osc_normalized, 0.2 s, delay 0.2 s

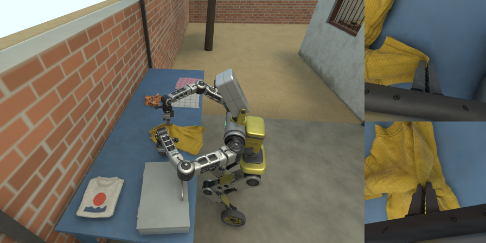R 519 -44 102, 0 0 -100, 12 -99 0, 4. L 480 183 27, 1 -5 -100, -12 99 -5, 3. Base. Camera 159 952 1013, 19 -74 -65, -97 -24 -1

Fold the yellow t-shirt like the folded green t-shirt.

[-0.013, 0.030, -0.060, 0.000, 0.000, 0.000, 0.90, 0.000, 0.000, 0.000, 0.000, 0.000, 0.000, 1.00, 0.000, 0.000, 0.000]
